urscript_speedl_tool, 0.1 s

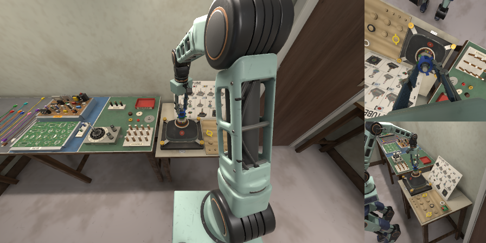R -4 482 523, 0 100 0, -76 0 -65, 45. Base. Camera 752, 0 75 66, 100 0 0

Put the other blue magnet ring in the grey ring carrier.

speedl(in_tool([0.000, 0.000, 0.000, 0.00, 0.00, 0.00]), a=5)
rq_move(177)
set_base([0.000, 0.000, 0.00])
